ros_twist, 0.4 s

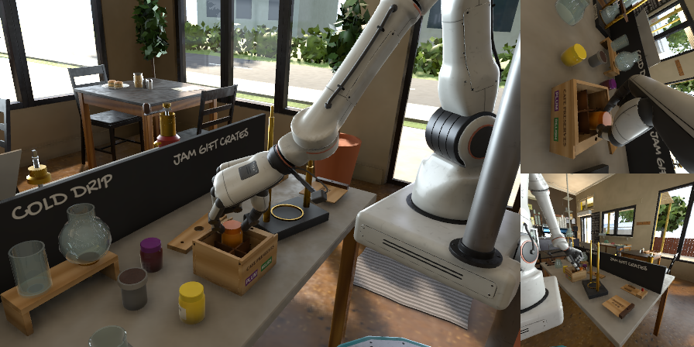R 370 385 877, 39 -19 -90, 47 88 2, 19, tips 22 39 176, 22 95 177, 9 64 89, -14 61 79, -31 60 72. Base. Camera -212 884 1322, 66 -65 -38, -69 -72 4

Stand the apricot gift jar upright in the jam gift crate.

twist: {linear: {x: 0.005, y: -0.003, z: -0.048}, angular: {x: 0.00, y: 0.00, z: 0.00}}
gripper: {position: 0.004}
thumb: {thumb_x: 0.000, thumb_y: 0.000, thumb_z: 0.000}
index: {index_x: 0.000, index_y: 0.000, index_z: 0.000}
middle: {middle_x: 0.000, middle_y: 0.000, middle_z: 0.000}
ring: {ring_x: 0.000, ring_y: 0.000, ring_z: 0.000}
little: {little_x: 0.000, little_y: 0.000, little_z: 0.000}
cmd_vel: {linear: {x: 0.000, y: 0.000}, angular: {z: 0.000}}
